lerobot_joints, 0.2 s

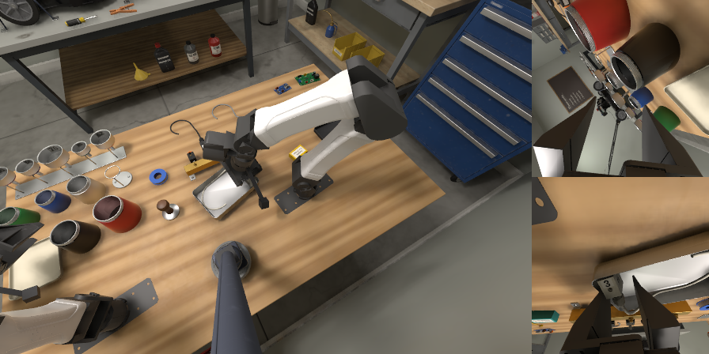R joints 53 -22 144 45 106 49, 185 -159 842, 35 0 -94, -5 100 -1, 39. L joints -48 -12 133 47 27 -29, 302 356 931, 72 -53 -45, 13 74 -66, 75. Camera -107 -36 1446, 39 -26 -88, -56 -83 0
{"right_j1.pos": 53.3, "right_j2.pos": -21.9, "right_j3.pos": 144.3, "right_j4.pos": 44.6, "right_j5.pos": 106.3, "right_j6.pos": 48.7, "right_grip.pos": 51, "left_j1.pos": -47.6, "left_j2.pos": -11.6, "left_j3.pos": 133.0, "left_j4.pos": 46.8, "left_j5.pos": 27.5, "left_j6.pos": -28.7, "left_grip.pos": 100}

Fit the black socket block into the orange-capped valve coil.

{"right_j1.pos": 53.5, "right_j2.pos": -23.3, "right_j3.pos": 141.2, "right_j4.pos": 50.0, "right_j5.pos": 106.4, "right_j6.pos": 48.7, "right_grip.pos": 58, "left_j1.pos": -47.6, "left_j2.pos": -11.6, "left_j3.pos": 133.0, "left_j4.pos": 46.8, "left_j5.pos": 27.5, "left_j6.pos": -28.7, "left_grip.pos": 100}
